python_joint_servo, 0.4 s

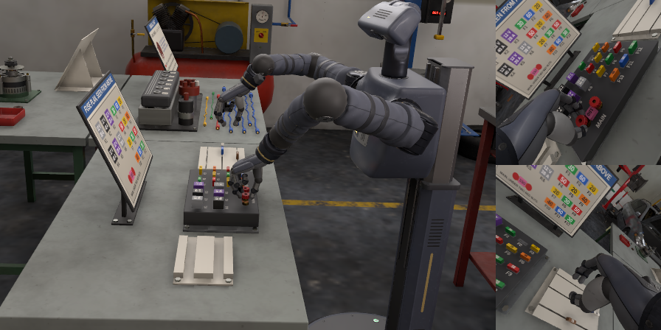R joints 96 78 -86 126 -113 74 -125, 480 -319 983, 0 0 -100, 100 -7 0, 23, tips 14 28 124, 24 66 125, 6 65 125, -10 40 66, -22 39 60. L joints 115 31 -129 126 50 -46 86, 460 57 883, -1 0 -100, -88 48 1, 16, tips 15 -31 124, 24 -62 125, 6 -62 125, -10 -43 56, -22 -42 51. Torso joints 629. Base. Camera 658 1615 1554, -12 -93 -35, -99 11 5
right.servo_j([1.670, 1.367, -1.506, 2.203, -1.974, 1.297, -2.182])
right.gripper.move(0.023)
right.move_thumb(0.014, 0.028, 0.124)
right.move_index(0.024, 0.066, 0.125)
right.move_middle(0.006, 0.065, 0.125)
right.move_ring(-0.010, 0.040, 0.066)
right.move_little(-0.022, 0.039, 0.060)
left.servo_j([2.013, 0.535, -2.243, 2.194, 0.874, -0.800, 1.507])
left.gripper.move(0.016)
left.move_thumb(0.015, -0.031, 0.124)
left.move_index(0.024, -0.062, 0.125)
left.move_middle(0.006, -0.062, 0.125)
left.move_ring(-0.010, -0.043, 0.056)
left.move_little(-0.022, -0.042, 0.051)
torso.move(0.629)
base.move(0.000, 0.000, 0.000)

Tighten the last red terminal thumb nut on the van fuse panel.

right.servo_j([1.669, 1.368, -1.506, 2.203, -1.975, 1.295, -2.183])
right.move_thumb(0.015, 0.028, 0.124)
right.move_little(-0.022, 0.039, 0.059)
left.servo_j([2.151, 0.494, -2.449, 2.099, 1.105, -0.312, 0.955])
left.gripper.move(0.001)
left.move_thumb(0.017, -0.048, 0.119)
left.move_index(0.022, -0.053, 0.123)
left.move_middle(0.006, -0.056, 0.123)
left.move_ring(-0.010, -0.043, 0.055)
left.move_little(-0.021, -0.041, 0.052)
